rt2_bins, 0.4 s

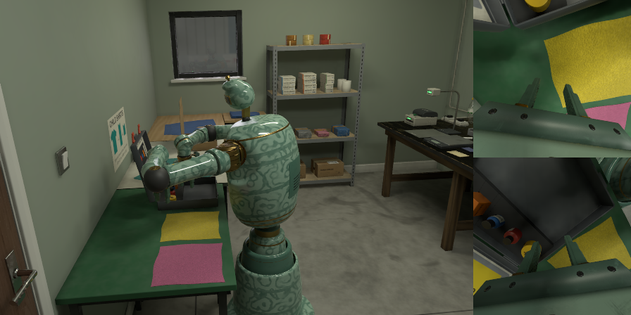R 389 81 113, -1 -1 -100, -100 1 1, 48. L 400 277 117, 0 0 -100, -100 2 0, 47. Base. Camera -498 1498 803, 38 -87 -32, -92 -39 -3

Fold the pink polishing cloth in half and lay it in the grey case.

0 128 128 128 128 128 128 144 128 128 128 128 128 128 146 88 166 158
